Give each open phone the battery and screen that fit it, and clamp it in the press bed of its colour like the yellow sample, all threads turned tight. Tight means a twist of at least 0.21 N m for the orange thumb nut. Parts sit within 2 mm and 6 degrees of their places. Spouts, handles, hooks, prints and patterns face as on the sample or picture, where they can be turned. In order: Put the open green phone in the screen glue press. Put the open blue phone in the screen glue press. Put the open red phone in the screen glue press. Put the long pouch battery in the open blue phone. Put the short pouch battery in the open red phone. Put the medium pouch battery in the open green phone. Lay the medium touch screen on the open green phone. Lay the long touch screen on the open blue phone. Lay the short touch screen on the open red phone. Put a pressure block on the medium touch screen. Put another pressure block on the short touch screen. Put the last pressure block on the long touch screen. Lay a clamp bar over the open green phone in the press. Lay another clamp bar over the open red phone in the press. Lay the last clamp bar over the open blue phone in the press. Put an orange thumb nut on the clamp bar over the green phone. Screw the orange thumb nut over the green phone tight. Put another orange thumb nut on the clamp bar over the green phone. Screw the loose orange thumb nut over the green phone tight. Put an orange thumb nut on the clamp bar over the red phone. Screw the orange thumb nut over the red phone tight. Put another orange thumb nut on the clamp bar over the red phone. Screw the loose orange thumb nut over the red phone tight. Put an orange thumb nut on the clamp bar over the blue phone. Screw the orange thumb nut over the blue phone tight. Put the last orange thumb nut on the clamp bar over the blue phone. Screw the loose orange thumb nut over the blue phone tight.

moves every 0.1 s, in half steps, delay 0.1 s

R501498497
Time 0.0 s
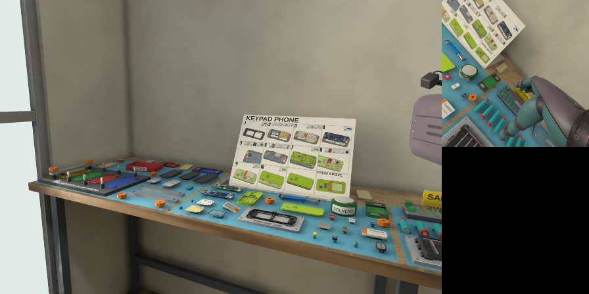C510 R628535415500600500515500599096t515488623i521606624m504606625r487607622l472604602e610401361

hold
Re501502488
Re503506477
R501498497e503510463
Re506514451
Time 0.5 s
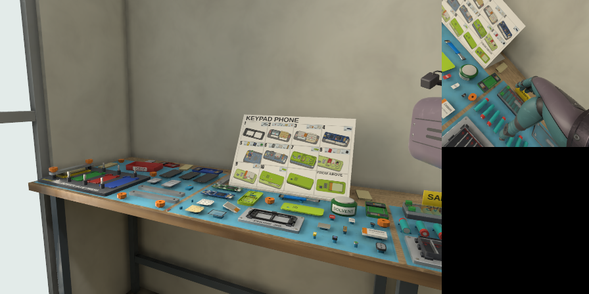C510 R628535415500600500515500599096t515488623i521606624m504606625r487607622l472604602e610402360

Re507518444
Re509522439
R499498498e511526438
Re515526441
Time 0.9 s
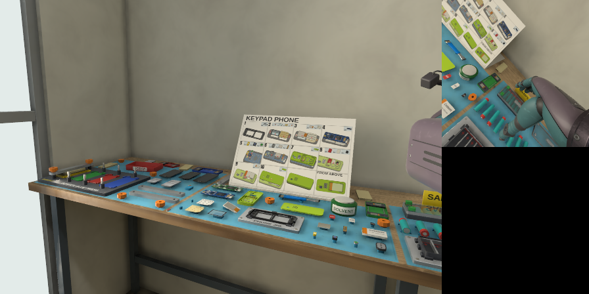C510 R628535415500600500515500599096t515488623i521606624m504606625r487607622l472604602e611404353

Re515524447
R501500497e514520458
Re510514474
hold
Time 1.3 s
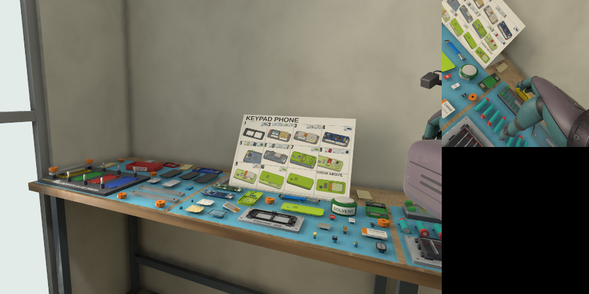C510 R628535415500600500515500599096t515488623i521606624m504606625r487607622l472604602e613408344

hold
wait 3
Rr500499500
Ri501500500m501500500r500480501l501492504
Ri502500500m502500500r501448487l503463506
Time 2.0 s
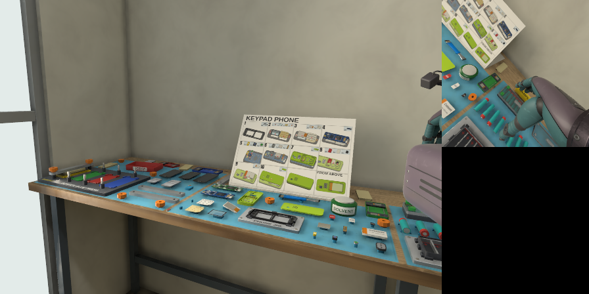C510 R628535415500600500515500599096t515488623i521606624m504606625r487606622l472604602e614409342

Ri502500500r502438457l507439486
Rr502460447l506448460
Rl504475456
Rr501499488l500497475
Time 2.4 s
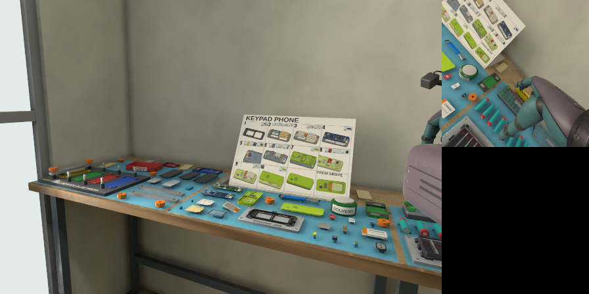C510 R628535415500600500515500599096t515488623i523605624m506606625r489540582l478542589e614409342

Rr500500498l500500492
R500498500t500505501i500493501m500494500r500500497l500500495
R497498508t500512501i500485501m500488500
R492498521t500513501i501486501m500488500
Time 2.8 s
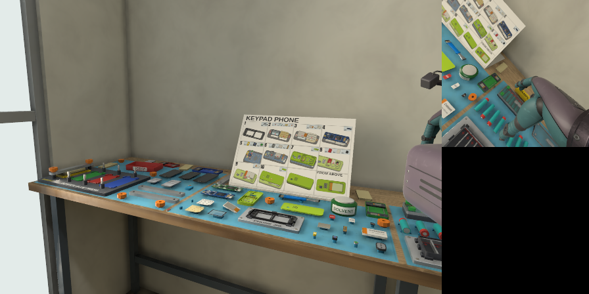C510 R628535415500600500515500599096t515489623i523603625m506605625r490540568l478538562e614409342

R481500546503492501500t500513500i501489500m500488500
R473500565500482500500t500505500i500496500m500490500
R474502563500472500500t500506500i500496500m501495500
R480502548500464500500i500499500m500499500
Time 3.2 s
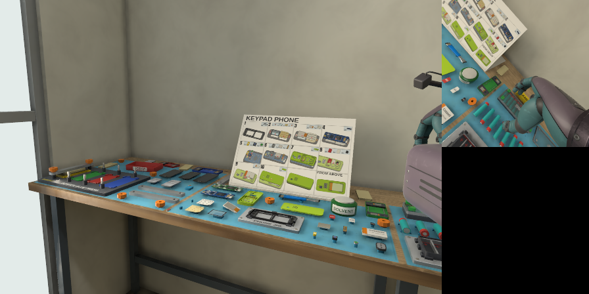C510 R626535421500600500512500599068t515504624i524587626m506589625r490540566l478539560e616410345

R489498534500460500500t500513500i500495500m500496500r500500498l501501498
R492494526503458501500t500504500i500498500m500497500r500500499l501501500e670568464
R494490525503458501500t500499500i500500499m500499500r500500501e665580462
R490492531503446501500t500495500i500502500r500500501l500500501e671610466
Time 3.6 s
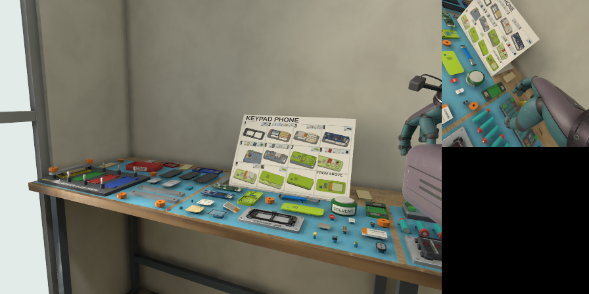C510 R623536427501600498492502600055t515513624i524584626m506584625r490540565l479539559e637417344

R485494535503430501500i500501500e676644477
R484496542503412501500e674684491
R481496546503400503500e647706514
R479504551503392503500e609712543
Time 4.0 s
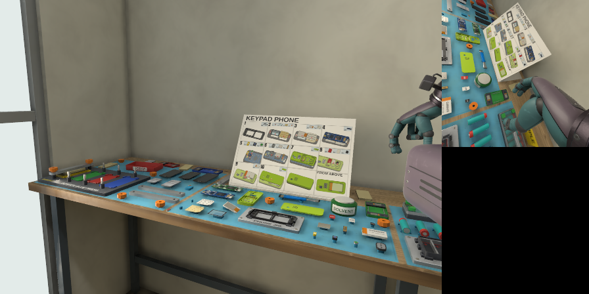C510 R621536433501600499461501592061t515509624i524585625m506585625r490540566l479539560e663436340

R478514554502388504500e563698575
R475542555501402502500e522668596
R472578559501430502500e492636603
R472612554500458500500e480614591
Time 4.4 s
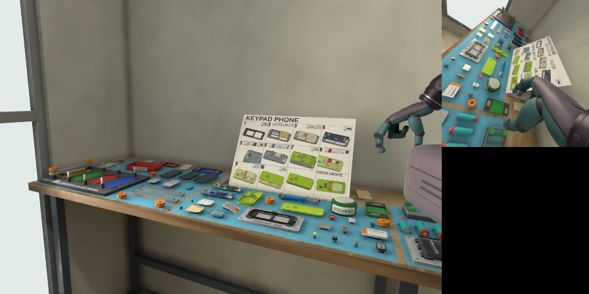C510 R619537441500600500418500557061t515509624i524585625m506585625r490540566l479539560e676466349

R477634546
R485636531
R490620518
R496592506
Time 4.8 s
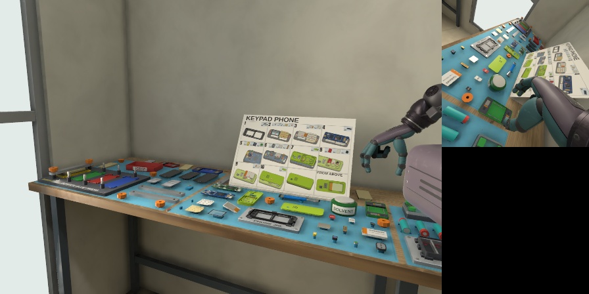C510 R615556449500600499409500541061t515509624i524585625m506585625r490540566l479539560e673482361

R496562502
R499538498
hold
hold
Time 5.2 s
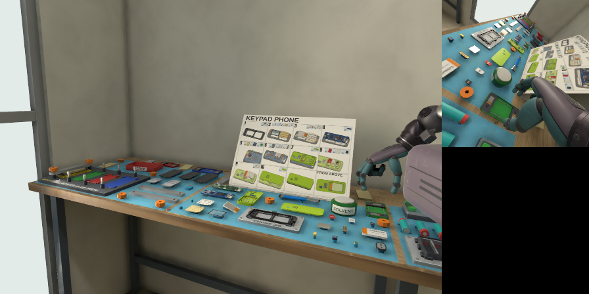C510 R614568450500600500409500541061t515509624i524585625m506585625r490540566l479539560e672489364

hold
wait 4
R498496496
hold
hold
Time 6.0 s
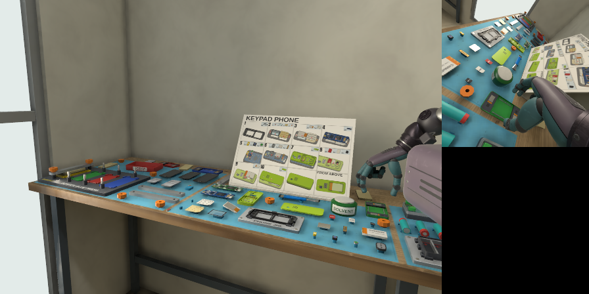C510 R614569450500600500409500541061t515509624i524585625m506585625r490540566l479539560e672489364

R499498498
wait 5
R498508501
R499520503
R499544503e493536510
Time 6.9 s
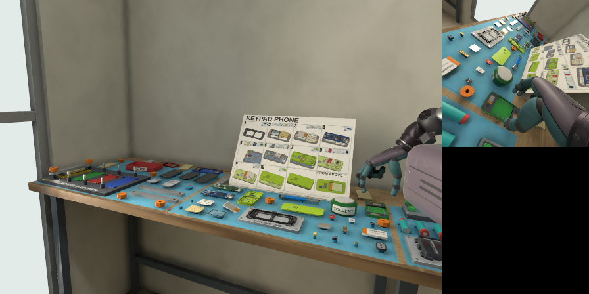C510 R614569450500600500409500541061t515509624i524585625m506585625r490540566l479539560e672489364

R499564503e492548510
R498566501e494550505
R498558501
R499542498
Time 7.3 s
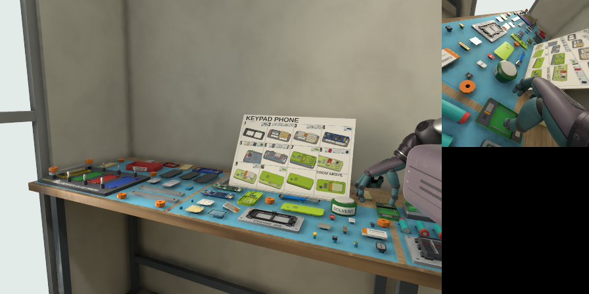C510 R614578451500600500409500541061t515509624i524585625m506585625r490540566l479539560e671495365

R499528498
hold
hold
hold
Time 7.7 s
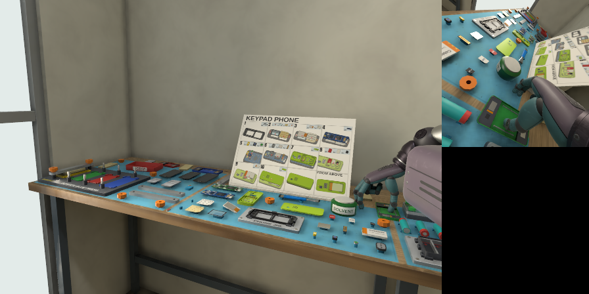C510 R614582451500600500409500541062t515508624i524585625m506585625r490540566l479539560e670499366

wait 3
R501494497
R501484497
R501464497t499500500
R499446498
